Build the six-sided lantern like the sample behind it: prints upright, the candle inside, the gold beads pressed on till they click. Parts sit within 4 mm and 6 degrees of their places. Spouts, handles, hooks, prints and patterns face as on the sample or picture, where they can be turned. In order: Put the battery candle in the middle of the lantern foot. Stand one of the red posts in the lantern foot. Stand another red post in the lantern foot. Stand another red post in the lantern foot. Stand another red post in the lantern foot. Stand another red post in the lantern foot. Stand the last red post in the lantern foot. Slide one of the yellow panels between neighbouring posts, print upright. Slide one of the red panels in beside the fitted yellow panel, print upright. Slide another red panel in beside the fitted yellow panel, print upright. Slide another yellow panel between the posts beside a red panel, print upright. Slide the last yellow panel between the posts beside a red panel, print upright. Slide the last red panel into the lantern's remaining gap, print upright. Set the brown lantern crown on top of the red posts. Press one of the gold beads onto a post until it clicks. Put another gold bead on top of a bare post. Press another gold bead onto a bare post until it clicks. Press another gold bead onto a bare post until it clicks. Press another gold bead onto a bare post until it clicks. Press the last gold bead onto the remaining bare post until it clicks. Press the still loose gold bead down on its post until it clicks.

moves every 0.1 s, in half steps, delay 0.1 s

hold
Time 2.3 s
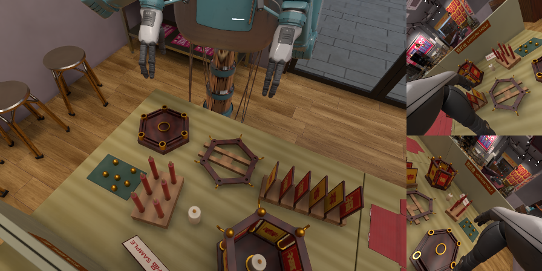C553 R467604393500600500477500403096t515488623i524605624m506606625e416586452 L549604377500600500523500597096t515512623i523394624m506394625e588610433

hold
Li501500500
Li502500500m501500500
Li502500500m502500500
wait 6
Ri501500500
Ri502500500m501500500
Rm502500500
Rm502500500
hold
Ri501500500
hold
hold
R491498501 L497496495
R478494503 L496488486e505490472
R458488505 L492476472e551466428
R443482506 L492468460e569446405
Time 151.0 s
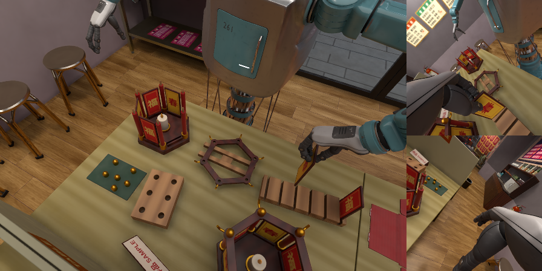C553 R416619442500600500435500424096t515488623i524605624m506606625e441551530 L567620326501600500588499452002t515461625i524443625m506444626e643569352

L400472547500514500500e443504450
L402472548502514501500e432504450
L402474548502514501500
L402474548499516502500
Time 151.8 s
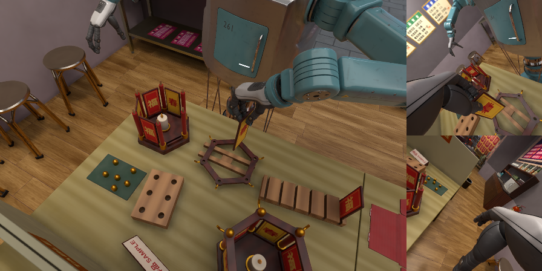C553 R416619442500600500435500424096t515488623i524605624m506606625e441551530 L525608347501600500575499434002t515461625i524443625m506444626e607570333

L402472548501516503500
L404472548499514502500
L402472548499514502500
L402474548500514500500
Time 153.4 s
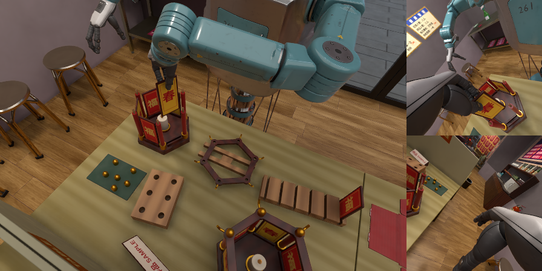C553 R416619442500600500435500424096t515488623i524605624m506606625e441551530 L478604369500600500556500417002t515461625i524443625m506444626e558568338

L502518501497504501500
L502538501495508503500
L502564501e505526497
L502582501497502501500e507534498
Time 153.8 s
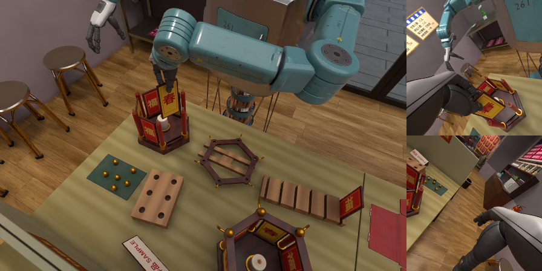C553 R416619442500600500435500424096t515488623i524605624m506606625e441551530 L478609369499600498553499415002t515461625i524443625m506444626e558571338

L500590500e508544501
L500588500e501544504
L499586502e500542506
L499574502
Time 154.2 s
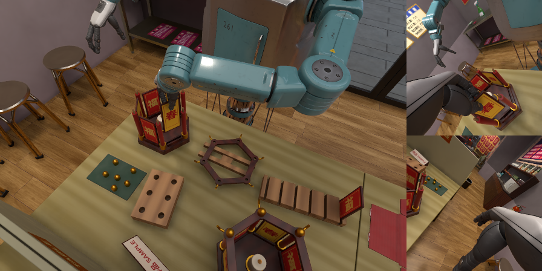C553 R416619442500600500435500424096t515488623i524605624m506606625e441551530 L478628369499600497553498415002t515461625i524443625m506444626e559580338

L500550500
L501526498
hold
L500502500
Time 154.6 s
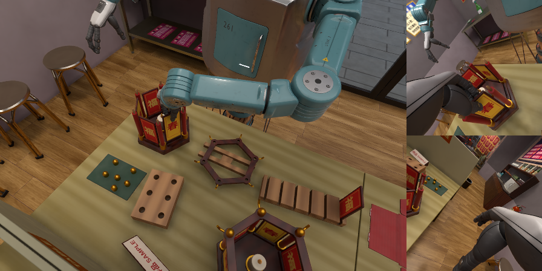C553 R416619442500600500435500424096t515488623i524605624m506606625e441551530 L478638369499600497553498415002t515461625i524443625m506444626e559584339

hold
hold
hold
L500504500
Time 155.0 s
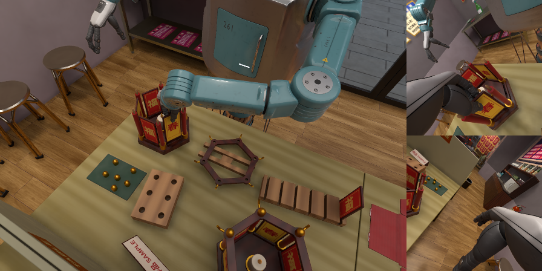C553 R416619442500600500435500424096t515488623i524605624m506606625e441551530 L478638369499600497553498415002t515461625i524443625m506444626e559584339

L497506501
L497510501
L500510500
L500512500
